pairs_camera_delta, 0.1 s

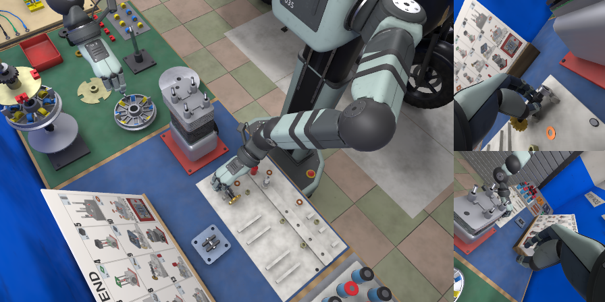R -250 -152 741, -4 48 88, 60 72 -36, 11, tips 13 23 105, 13 56 106, 5 37 63, -8 33 56. L -14 94 914, -18 56 81, 78 -42 46, 11, tips 13 -27 104, 20 -51 105, 5 -50 105, -8 -34 51. Base. Camera 880, 4 -48 -88

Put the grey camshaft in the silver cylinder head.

R: position x=+0 y=+0 z=+0 grip=-1 thumb thumb_x=+0 thumb_y=+0 thumb_z=+0 index index_x=+0 index_y=+0 index_z=+0 middle middle_x=+0 middle_y=+1 middle_z=-1 ring ring_x=+0 ring_y=+0 ring_z=-1 | L: position x=+0 y=-10 z=-16 rotation rx=-0.1 ry=-0.1 rz=+0.0 grip=-11 thumb thumb_x=+1 thumb_y=-13 thumb_z=-5 index index_x=-1 index_y=+8 index_z=-3 middle middle_x=+0 middle_y=+7 middle_z=-3 ring ring_x=+0 ring_y=+0 ring_z=-2 | base forward=+0 left=+0 turn_left=+0.0
